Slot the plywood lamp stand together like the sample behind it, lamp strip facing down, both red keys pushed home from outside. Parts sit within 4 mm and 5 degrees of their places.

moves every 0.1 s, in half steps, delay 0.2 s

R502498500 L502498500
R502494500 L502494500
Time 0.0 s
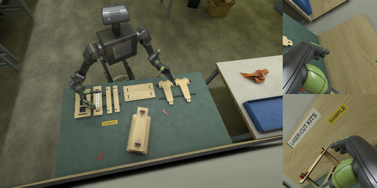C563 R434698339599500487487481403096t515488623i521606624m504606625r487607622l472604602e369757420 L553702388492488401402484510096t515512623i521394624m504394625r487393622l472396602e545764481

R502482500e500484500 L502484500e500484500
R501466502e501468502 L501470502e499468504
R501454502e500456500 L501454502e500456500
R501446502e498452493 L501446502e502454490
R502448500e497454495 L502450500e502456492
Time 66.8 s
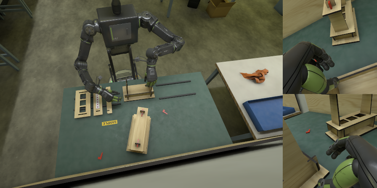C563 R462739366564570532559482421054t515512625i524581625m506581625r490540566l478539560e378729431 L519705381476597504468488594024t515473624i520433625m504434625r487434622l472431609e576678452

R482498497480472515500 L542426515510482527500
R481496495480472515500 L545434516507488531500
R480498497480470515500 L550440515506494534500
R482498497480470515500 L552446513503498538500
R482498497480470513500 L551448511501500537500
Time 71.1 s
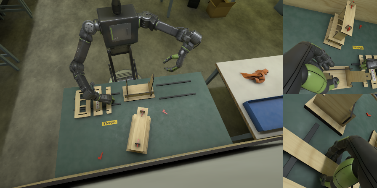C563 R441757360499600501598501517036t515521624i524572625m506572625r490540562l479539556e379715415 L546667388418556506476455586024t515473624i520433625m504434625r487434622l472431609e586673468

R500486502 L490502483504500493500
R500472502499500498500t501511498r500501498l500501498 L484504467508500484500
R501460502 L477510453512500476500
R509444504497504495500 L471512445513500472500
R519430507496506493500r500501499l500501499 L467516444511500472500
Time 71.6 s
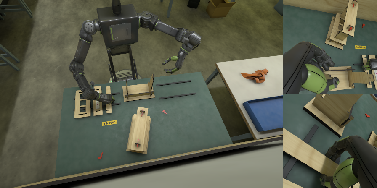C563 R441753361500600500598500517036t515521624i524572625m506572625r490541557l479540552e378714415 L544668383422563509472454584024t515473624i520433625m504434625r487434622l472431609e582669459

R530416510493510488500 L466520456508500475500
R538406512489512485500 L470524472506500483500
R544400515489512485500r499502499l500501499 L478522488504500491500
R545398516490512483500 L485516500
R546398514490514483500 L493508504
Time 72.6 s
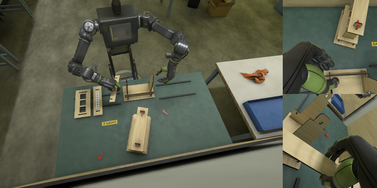C563 R461708364521596483598478500036t515521624i524572625m506572625r490543556l478542551e380709409 L536676371437576517463452580024t515473624i520433625m504434625r487434622l472431609e573665447

R546400514488512482500
R546402514488512482500
R546406514488514482500
R550414513488514482500
R559440511486516482500e556490483
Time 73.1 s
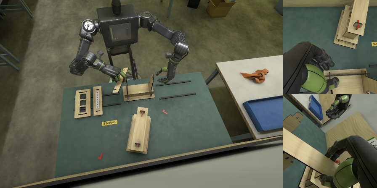C563 R473681367533590470593463492036t515521624i524572625m506572625r490543556l478542551e389702402 L536676371437576517463452580024t515473624i520433625m504434625r487434622l472431609e573665447

R570468508484518481500
R583502505482520481500
R592526503480524480500
R598540505478524480500
R598544505478524480500e569558536
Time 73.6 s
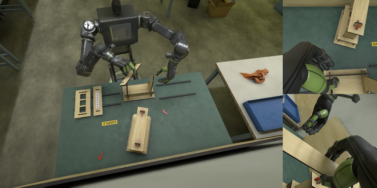C563 R491669368540579453584448483036t515521624i524572625m506572625r490543556l478542551e403701399 L536676371437576517463452580024t515473624i520433625m504434625r487434622l472431609e573665447

R590542503482522481500e555540529
R576536503484520483500e543522519
R555526502487514488500e533518517
R532514502492508492500
R512506501
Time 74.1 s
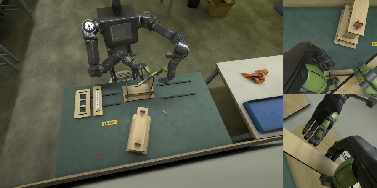C563 R516680368540563433569432477036t515521624i524572625m506572625r490543556l478542551e419712406 L536676371437576516463452580024t515473624i520433625m504434625r487434622l472431609e573665447

R500500500498502500500
R496498501498500500500
hold
hold
hold
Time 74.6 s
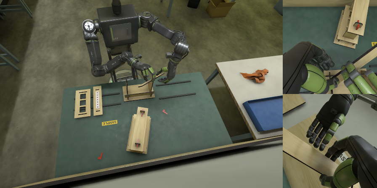C563 R521682368539558429566428478036t515521624i524572625m506572625r490543556l478542551e423714408 L536676371437576516463452580024t515473624i520433625m504434625r487434622l472431609e573665447

hold
R496498501 L496498501
R494498499
hold
R496496501 L495498503
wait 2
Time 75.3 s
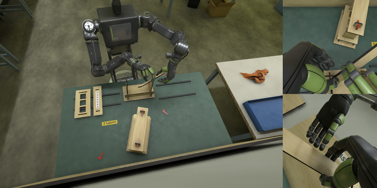C563 R521682367539558429566428478036t515521624i524572625m506572625r490543556l478542551e423714408 L536676371437576516463452580024t515473624i520433625m504434625r487434622l472431609e573665447

L493500502
L489504501500502498500
L483510502
L477516502501502496500e497500497
L474520504
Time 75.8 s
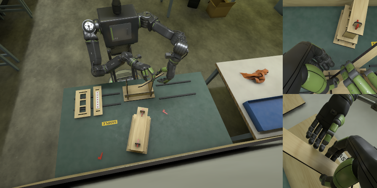C563 R521682367539558429566428478036t515521624i524572625m506572625r490543556l478542551e423714408 L535677371437576517463452580024t515473624i520433625m504434625r487434622l472431609e572666447

L476520506499502498500t500494500i501503500m500505500r500506500l500505500
L482518506
L488510505t500495500i500503500m500505500r500506500l500505500
Lt500495500i500503500m500505500r500506500l500506500
L495500503i500503500m500505500r500506500l500506500
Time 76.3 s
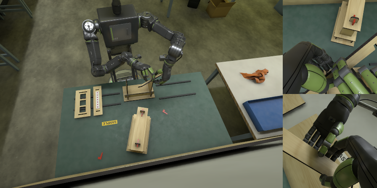C563 R521682367539558429566428478036t515521624i524572625m506572625r490543556l478542551e423714408 L530683372439577518464453580017t515468624i521436625m504437625r487438622l472435609e573668447

L496498501t500496500i500504500m500505500r500506500l501506500
Lt500495500i500504500m500505500r500506500l501506500
Lt500495500i500504500m500505500l500505500
Lt500500499i500504501m500505500
Lt500500499i500504500m500500499r501501499
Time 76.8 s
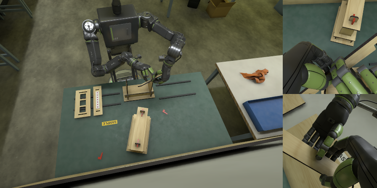C563 R521682367539558429566428478036t515521624i524572625m506572625r490543556l478542551e423714408 L529683372439577518464453580005t515463625i521441625m504445626r487447622l473444609e573668447

Rm499493498 Li500505500
Lt500493498i500503499m500502499r500501499l500503500
Lt501483495i499507497m500506499
Lt502475490i499511495m500508497r500502499
Lt503473488i499513494m501508496r501503499
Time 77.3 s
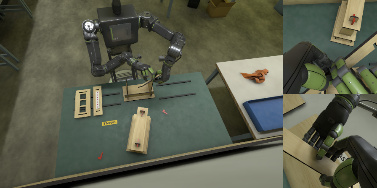C563 R521682367539558429566428478036t515521624i524572625m506571625r490543556l478542551e423714408 L529683372439577518464453580003t515464624i521445626m504447625r487449621l472448609e573668447

Rt501508499i500496500m500495499 Lt503474489m501508496l501501500
Rt500503500i500499500m500498500 Lt502475489
Rt500499500i500501500m500501500
Rt500497500i500503500m500503500
Rt500495500i500505500m500505500
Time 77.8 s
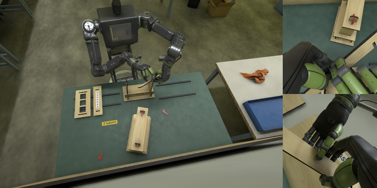C563 R521682367539558429566428478037t515520624i524572626m506572626r490543556l478542551e423714408 L529683372439577518464453580000t516462624i521445625m504448625r488449621l473450609e573668447

Rt500493500i500507500m500508500r500498504l501498504
Rt500496500l500499503
Rr500498507l501498505
Rr500500504
Rr500500504 Li499514494m501509495r500503499
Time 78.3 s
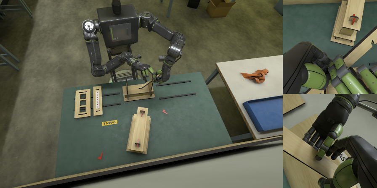C563 R521682367539558429566428478051t515513624i524579626m506580626r490541559l478540553e423714408 L529683372439577518464453580000t516461624i521445625m504448625r488450621l473450609e573668447

Rl500500502
Rr500500502
Rr500500502l500500502
R495496505
R491490510r500499501l501500502
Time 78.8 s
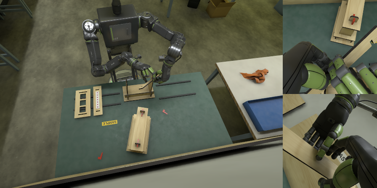C563 R521682367539558429566428478052t515513624i524580626m506581626r490541564l478539557e423714408 L529683372439577518464453580000t516461624i521445625m504448625r487451621l473450609e573668447

R486482521
R480474530502500499500t500506500i500494500m500493500e491484487 L495496505499502498500
R471468532507500496500t500512500i500488500m500487500e479472476 L490496514497504495500
R462466525512500493500t500512500i500488500m500487500e472466472 L488494522494508490500
R455470515521500489500t500510500i500494500m500494499e465470476 L481494532490512483500t500476490
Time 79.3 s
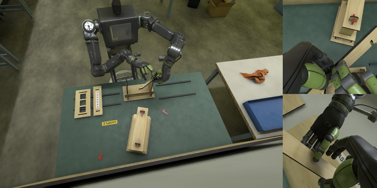C563 R519679371540559429566428477050t515514624i524579626m506579626r490540566l479539560e422713407 L529683372439578518464453581000t516461624i521445625m504448625r487451621l473450609e573668447

R450472504529500485500t500503500i500495500m500496499e467480485 L475492541486516476500
R447474497532500481500t500499500i500499500 L473492547484518473500
R448476493532500481500t500503499i500496499m500496499r500500499l500500499 L471494548484520475500
R447476490534500482500t500501500i500499500m501500500r501500500l500500499 L467500547482522475500
R448476493534500480500t500505499i500497500m500499500r500500499 L463508546482522475500
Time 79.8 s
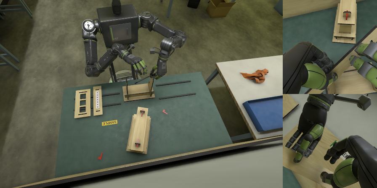C563 R506671374548568444556427460025t515526625i524566626m506566625r490540566l479539560e413708402 L524683382458589515468470590000t516461624i521445625m504448625r487451621l473450609e576667451

R446478492534500480500t501508498i499496499m500498499r500501498l500500498 L458518543484522475500
R446480492534500482500t500500501i500501500m500500501r500500501l500500501e464492497 L455526540483524477500
R448490495534500482500t500497501i500502500m500501501e459496500 L453530537483526479500
R447504499534502482500 L453532537483524479500
R449532507533502484500 L455534538485522480500
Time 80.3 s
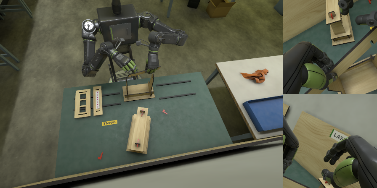C563 R494666373560572465545434440016t515533623i523563625m506564624r490541564l478539558e406707402 L516687392480598507481489598000t516461624i521445625m504448625r487451621l473450609e577668453

R450556516533504484500 L459540537486522482500
R451578522535504484500 L468556529489518485500
R450590526535506484500 L476570521492512490500
R450594526533506486500 L487584511495506495500
R451596529533506486500 L497594505e502546515
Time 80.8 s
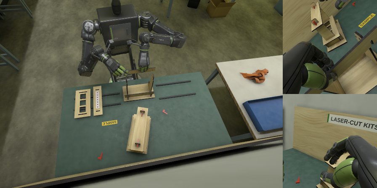C563 R480679376571569488532452418022t515528624i524565625m506565626r490540566l478539560e392722416 L505700400499600495502505600000t516461624i521445625m504448625r487451621l473450609e576675451

R451596529535506486500 L502594500
R451596529535506484500 L502588499
R452598527535504484500 L501574496
R454598527533504486500 L501560496
R461592525530506487500 L500540498
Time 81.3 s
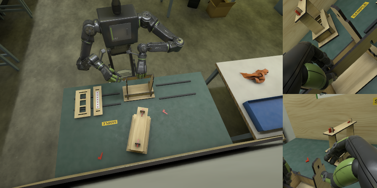C563 R467705384581559503521476405022t515528624i524565625m506565626r490540566l478539560e377735445 L505725401500600494504506600000t516461624i521445625m504448625r487451621l473450609e576687455

R471582524528504489500e485508583 L500524500t499476490m500510495r501503499
R491566520521502491500e502508558 L500510500
R508548517514502495500e509508535
R516528510
R515512506
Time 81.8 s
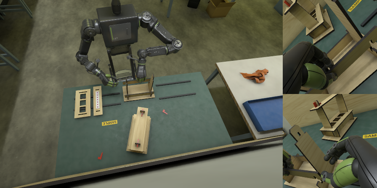C563 R460727390587548513516498401022t515528624i524565625m506565626r490540566l478539560e373737465 L504733400500600494504506600000t516462624i521445625m503449625r488452621l473450609e576691457

R509502504
R503498503
hold
hold
hold
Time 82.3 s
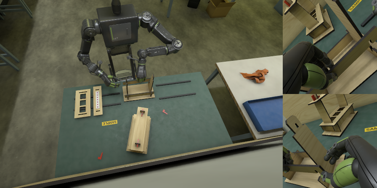C563 R462730391587548514516500401022t515528624i524565625m506565626r490540566l478539560e375738465 L505733400500600494504506600000t516462624i521445625m502449625r488452621l473450609e576691457

hold
R502498500 L504498501
hold
R501498502
hold
Lt498476489r500501499
Rt500501500
R503500503 L500500502500502500500
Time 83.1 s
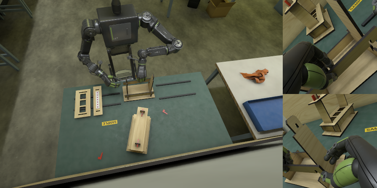C563 R463730391587548514516499401022t515528624i524565625m506565626r490540566l478539560e375738465 L505733400500600494504506600000t516462624i521445625m502449625r488452621l473450609e576691457

R507502504 L500500500m503510494r500501500
R512504503502498500500 L500502498502504500500
R515506504 L500504498504504501500
R520508503 L500504500503504503500t498476490i499513495m499510495r500502499
R523508506 L500502500
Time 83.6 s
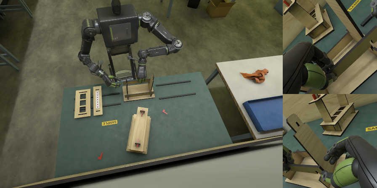C563 R464731392587548515517500401021t515529624i524565625m506565626r490540566l478539560e377739465 L505734400499600495506505600000t516462624i521445625m506448625r488451621l473450609e577691457

R525510508
R523510506500500500500t500505500i500496500m500495500
R517508504
R510504502t500505500i500496500m500494500
Rt500505500i500495500m500494500
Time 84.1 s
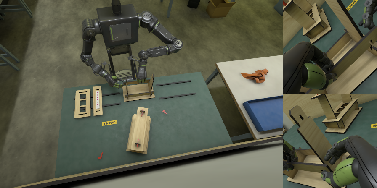C563 R470733393587548515517501401019t515530625i524564625m506564626r490540566l478539560e381741465 L505734399498600496507504600000t516462624i521445625m505448625r487451621l473450609e577691458

Rt500505500m500494500
Rt500505500i500495500m500494500
Ri500495500
Rt500500499i500495500m500500499
Rt500502499i500497500m500498499
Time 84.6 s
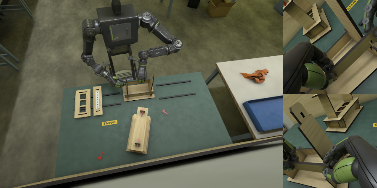C563 R472734393587548515517501401004t515537625i524556625m506555626r490540566l478539560e382741465 L505734399498600496507504600000t515462624i521445625m505448625r487451621l473450609e577691458

Rt501514496i499496498m500493497r500500499l501500499
Rt502524492i498493496m499489495r500500497l501500497
Rt503529488i497489495m499487493
Ri497488495m499486493r500500497l501500497
Rm499486492r500500497l501500497 Lm500511494
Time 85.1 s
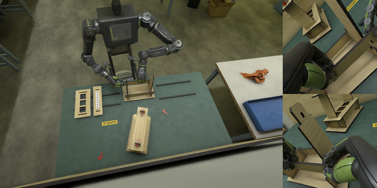C563 R472734393587548515517501401001t515538625i524555625m506554626r490540565l479539559e382741465 L505734399498600496507504600000t515462624i521445625m505448625r487451621l473450609e577691458

R500500502
R500500500500498500500r500500497l500500498 L500500502
R500502500498498500500r500500497l500500498 L500502502498498500500
R500502500498498500500 L499502504
R500502500498498500500r499501498l500501498 L499502504498498500500
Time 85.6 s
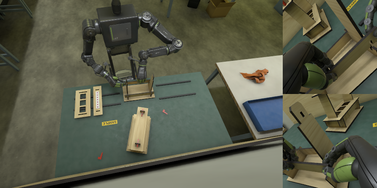C563 R472734393586548516517501402000t516539625i524554625m509554626r491540561l479539555e382741465 L505734399498600496507504600000t515462624i521445625m504449625r487451621l473450609e577691458

R500500500
hold
Rm496486492r500501499l500501499
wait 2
R500500502i498489495m496485492r500501499l500501499 L498498501
R500502502500500498500 L498502501499500498500
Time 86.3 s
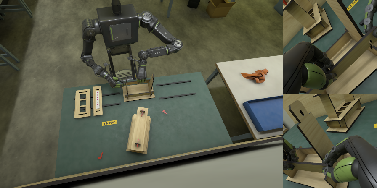C563 R472735392586548516519499402000t516539625i524554625m509554626r490541557l479541552e381741465 L505735399498600495506505600000t515462624i521445625m504449625r487451621l473450609e577692458

R500508502 L498506501
R498512501m504488494r499501499 L500512502
R500516502 L500516502
R500518502 L500516502
R500514502m501486492r500501500 L500516502
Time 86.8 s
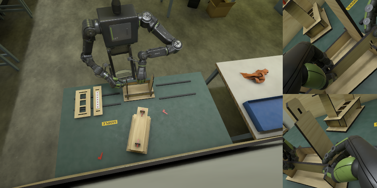C563 R471737392587547516519499402000t515539625i525554625m502553626r490542556l478542551e381741465 L505737399499600495506505600000t515462624i521445625m504449625r487451621l473450609e576693458

R500510502 L500514502
hold
hold
hold
hold
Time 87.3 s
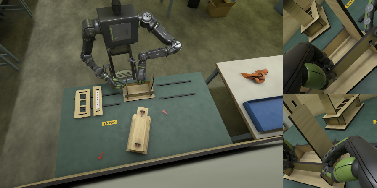C563 R471741392587547516519499402000t517539625i525554625m509554626r490543556l478542551e380741467 L505740399499600495506505600000t515462624i521445625m504449625r487451621l473450609e576694459

hold
R501500502
R501502502 L500502502
R499504504 L499506504
R499506504 L499508504t498476490m501511493
R500506502 L500508502
R500504502 L500508502
R500502502 L500508502
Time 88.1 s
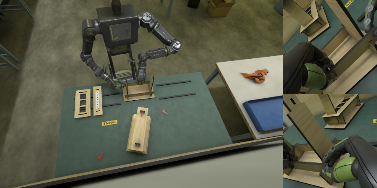C563 R471742392587547516519499402000t517539625i525554625m509554626r490543556l478542551e380741467 L505741399499600494506506600000t515462624i520445625m503449625r487451621l473450609e576695459

R500500502 L500504502
hold
L500502502
Ri496490496m496485491
hold
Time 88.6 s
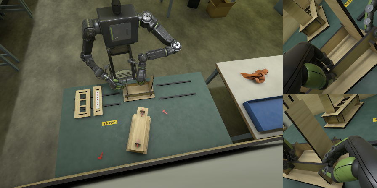C563 R471743392587547516519499402000t517539625i525554625m509554626r490543556l478542551e380741467 L505742399499600495506506600000t515462624i520445625m501449624r487451621l473450609e576696459

R500498502
R498502501m500486492 L499504504
R498506501 L497508503
R496508501 L498510501e499498498
R496508501 L498512501
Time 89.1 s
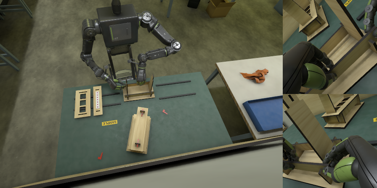C563 R471743392587547516519499402000t515539625i523555625m505554626r490543556l478542551e380741467 L505743399499600495506506600000t515462624i520445625m502449624r487451621l473450609e575696459

R496510501 L498512501
R496512501 L497512503
R496510501 L497510503t498476490m503512493r500501500
R496508501 L498508501
Lm501511493
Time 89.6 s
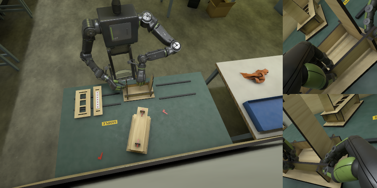C563 R471746392587547516519499402000t516539625i523555625m506554626r490543556l478542551e379740468 L504746399499600495506506600000t515462624i520445625m502449624r487451621l473450609e575697459

Li500511495m496510494
Rt501526489m499485492 Lr501503499
Li499512495m502511494
Rt500520492i499492497m500488494 Lt498482493i499509497m503509495r501502499
Rt500507498i500497499m503495498 Lt499494498i500503499m500503499r500501500
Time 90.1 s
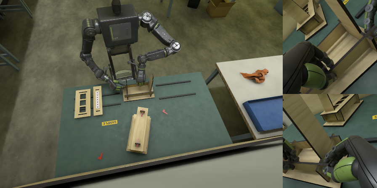C563 R471746392587547516519499402000t516539625i523555625m504554626r490543556l478542551e379740468 L504746399499600494506506600000t515462625i522445625m502449624r487452621l473450609e575697459

R498502501t501499500i500501500m503501500 Lt500501500i501499500m497500500r499498500l500499500
R498498500t500497500i500503500m501503500 L500500502t500503500i500497500m499497500r499496500l500496500
Rt499495500i500505500m500505500 L500498502t500505500i500495500m499495500r500495500l499495500
R498494501t499484499i499517500m500517499r500498503l500498504 L500494502t500511499i500488499m499488500r500487500l499485500
R495488503t499475499i500524500m500522499l500499503 L500486502t500508500i500491500m501487501r501489500l500487500
